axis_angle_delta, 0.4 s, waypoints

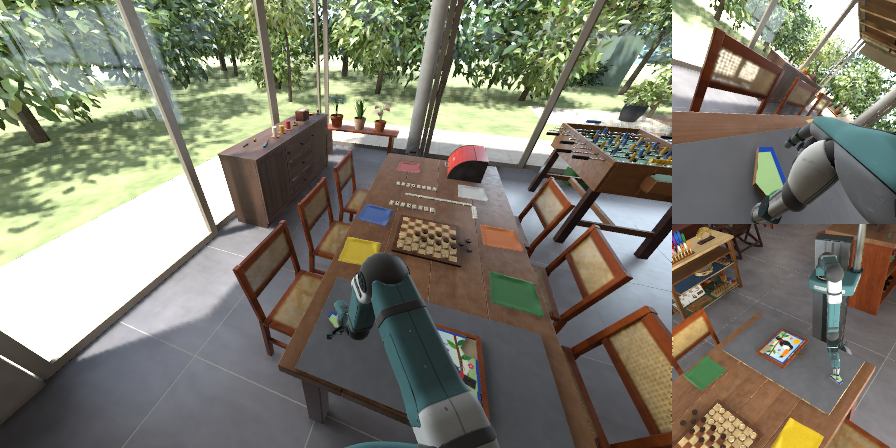R 581 237 809, 15 14 -98, 94 28 18, 60, tips 15 -5 124, 15 98 126, 6 43 74. Base. Camera 26 183 1715, 79 9 -61, 11 -99 0

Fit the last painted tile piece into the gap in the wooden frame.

position: -0.2 1.0 0.9; rotation: -0.64 -0.29 0.71 39.3; gripper: 6.0; thumb: 0.0 0.0 0.0; index: 0.0 0.0 0.0; middle: 0.0 0.0 0.0
base: 0.0 0.0 0.0
